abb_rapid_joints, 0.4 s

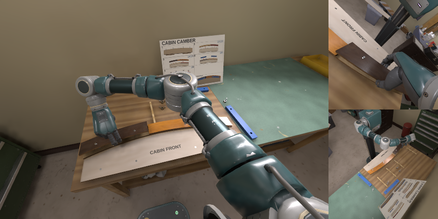R joints 83 -3 -94 65 117 -104 -120, 436 123 81, -1 0 -100, -98 -18 1, 46, tips 16 15 124, 24 77 125, 6 76 125, -10 43 56, -22 42 51. Torso joints 710. Base. Head -13 50. Camera 130 -18 568, 63 -15 -76, -23 -97 0
MoveAbsJ [83.4,-2.5,-93.6,65.1,117.1,-104.1,-119.7], vmax, fine, tool0;
g_MoveTo 46.1;
Set_thumb [15.7,15.4,124.4];
Set_index [23.5,76.6,125.3];
Set_middle [6.3,76.4,125.1];
Set_ring [-10.3,42.9,56.2];
Set_little [-22.1,42.2,50.9];
Set_torso [710.4];
Set_base [0.0,0.0,0.0];
Set_head [-13.0,49.7];

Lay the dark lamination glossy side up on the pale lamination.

MoveAbsJ [82.4,-2.9,-94.0,64.3,116.2,-103.6,-120.3], vmax, fine, tool0;
g_MoveTo 31.6;
Set_thumb [15.7,39.4,119.4];
Set_index [22.4,63.9,123.3];
Set_middle [5.4,65.1,122.3];
Set_ring [-10.6,42.4,56.0];
Set_little [-21.7,42.1,50.8];
Set_base [0.1,0.1,0.0];
